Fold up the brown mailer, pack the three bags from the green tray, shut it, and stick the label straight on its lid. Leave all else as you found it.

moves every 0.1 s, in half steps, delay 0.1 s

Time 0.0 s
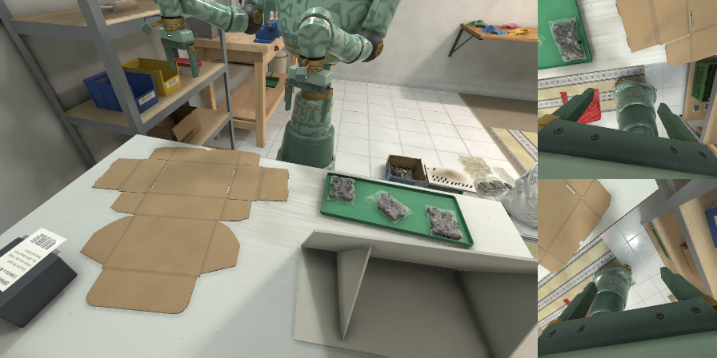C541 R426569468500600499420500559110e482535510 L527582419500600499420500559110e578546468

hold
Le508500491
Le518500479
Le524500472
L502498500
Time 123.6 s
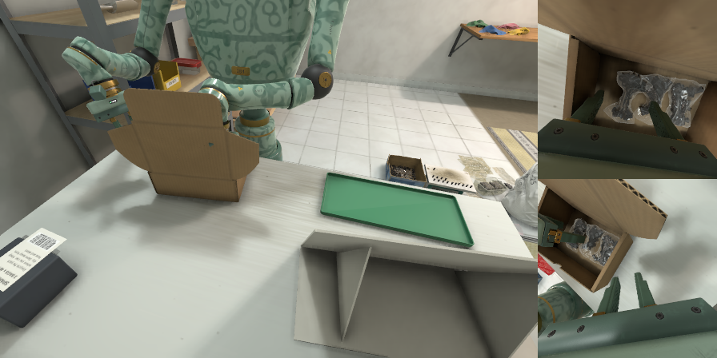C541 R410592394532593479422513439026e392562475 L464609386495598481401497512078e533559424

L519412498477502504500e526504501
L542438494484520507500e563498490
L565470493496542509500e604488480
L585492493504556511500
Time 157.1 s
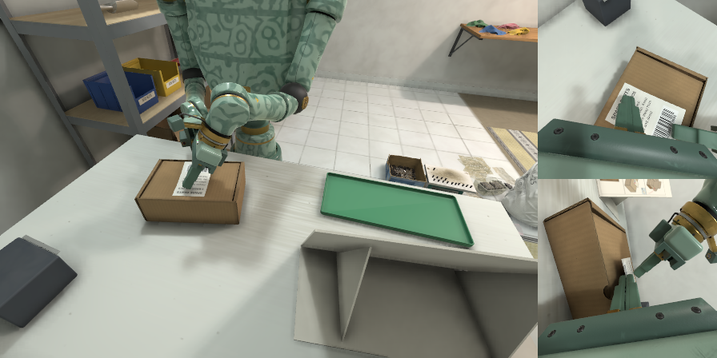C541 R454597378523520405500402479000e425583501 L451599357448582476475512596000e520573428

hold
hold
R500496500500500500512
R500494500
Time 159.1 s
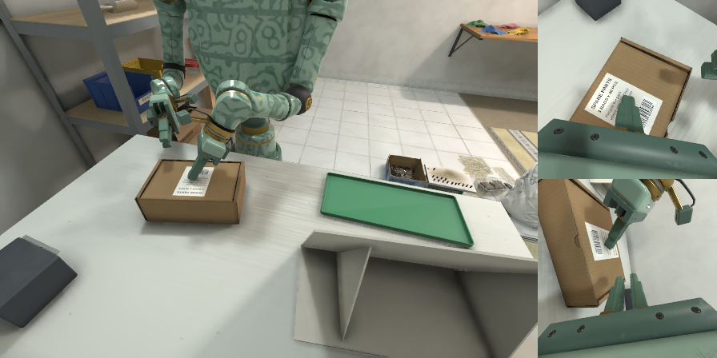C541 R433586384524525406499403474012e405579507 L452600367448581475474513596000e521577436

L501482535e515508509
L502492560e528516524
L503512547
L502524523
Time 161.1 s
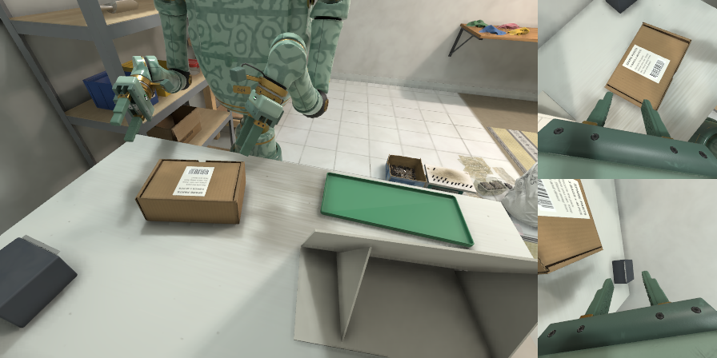C541 R413574377498534406499406466050e411583496 L484579370455583467472522594051e535580437

hold
hold
hold
hold
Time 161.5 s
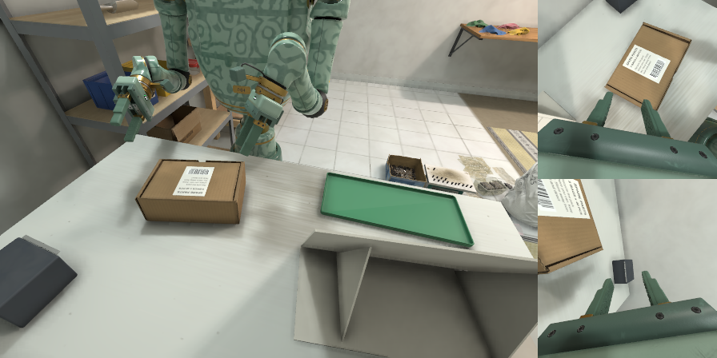C541 R413574377498534406499406466050e411583496 L484579370455583467472522594051e535580437

hold
hold
hold
hold
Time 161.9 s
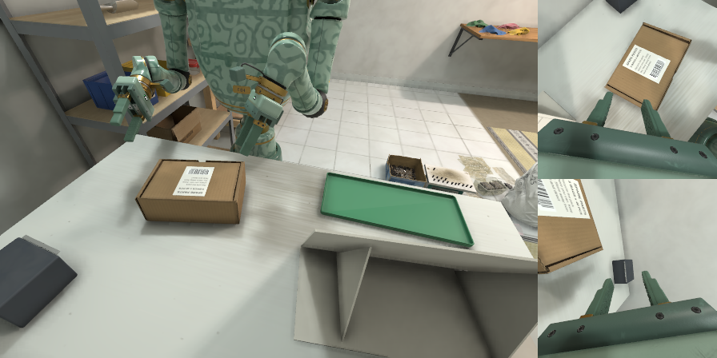C541 R413574377498534406499406466050e411583496 L484579370455583467472522594051e535580437

hold
hold
hold
hold
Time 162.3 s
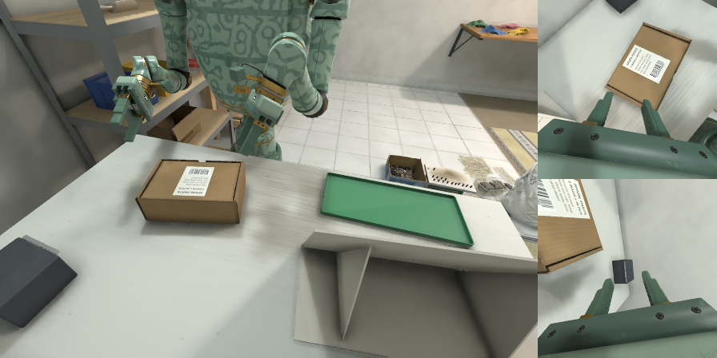C541 R413574377498534406499406466050e411583496 L484579370455583467472522594051e535580437

done
